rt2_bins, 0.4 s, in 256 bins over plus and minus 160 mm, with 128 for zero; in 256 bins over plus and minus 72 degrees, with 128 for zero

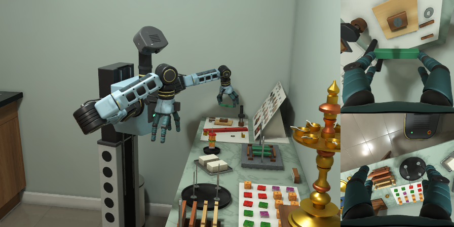R 319 -326 295, 0 0 -100, 0 100 0, 112, tips 19 -66 131, 19 66 131, -19 66 131, -19 -66 131. L 215 766 132, 4 33 -94, -99 13 0, 83, tips 19 48 132, 19 -51 132, -19 -57 131, -19 57 131. Base. Camera 917 -1532 776, -42 86 -29, 90 43 0

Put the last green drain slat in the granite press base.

0 128 128 128 128 128 128 0 128 128 128 128 128 128 128 128 128 128 128 128 172 59 143 128 129 82 98 128 128 128 128 128 128 128 128 128 128 128 128 128 128 128
